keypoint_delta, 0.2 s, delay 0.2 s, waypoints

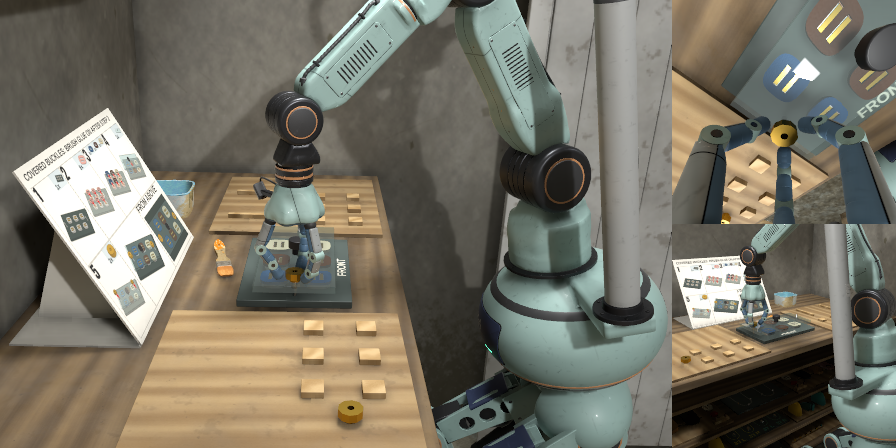R -54 476 1034, 1 100 -1, 98 -1 22, 37, tips 0 -26 147, 23 14 146, -23 13 146. Base. Camera 539, 1 36 93, 100 -3 0

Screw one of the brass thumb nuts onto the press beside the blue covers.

R500500500510501504492501495t500505500i497498500m504498500 B500500500
